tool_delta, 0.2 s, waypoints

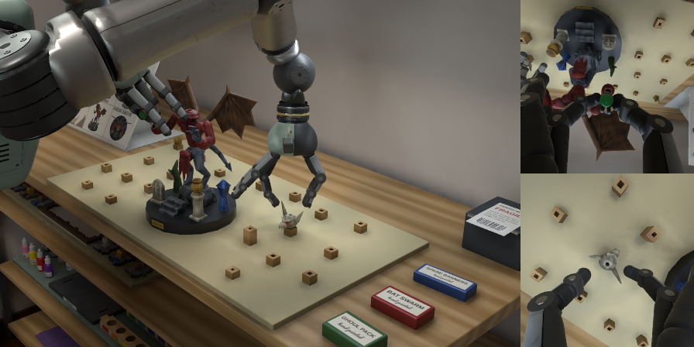R 58 552 1197, -1 98 -18, -100 0 6, 42, tips 0 -31 145, 23 103 129, 0 29 147, -23 102 129. L -219 414 1285, 32 90 31, -74 3 67, 11, tips 0 14 145, 23 -78 145, 0 -14 146, -23 -82 144. Base. Camera 638, 0 39 92, 100 0 0

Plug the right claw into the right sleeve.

R500500500t500500500i500500500m500500500 L500499504500499499489t500486494i500500500m500522490r500500500 B500500500
